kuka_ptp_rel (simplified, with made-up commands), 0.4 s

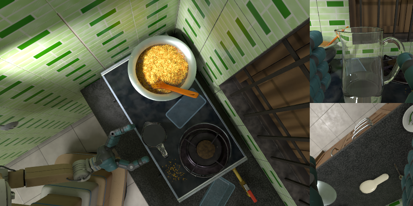R joints 56 16 59 18 -114 -81, 662 -242 270, 0 0 -100, 0 100 0, 156, tips 0 -96 181, 43 93 184, 14 93 184, -14 93 184, -43 93 184. L joints -34 -3 101 -141 -36 -126, 357 414 164, 83 54 12, 55 -84 0, 124, tips 0 77 180, 43 -73 183, 14 -73 183, -14 -73 183, -43 -73 183. Torso joints 687. Camera 445 479 1369, -2 10 -100, 99 12 -1

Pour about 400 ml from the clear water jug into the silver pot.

L: PTP_REL {A1 0.12, A2 0.23, A3 -0.31, A4 0.13, A5 -0.20, A6 0.11}
L: GRIP(125.0)
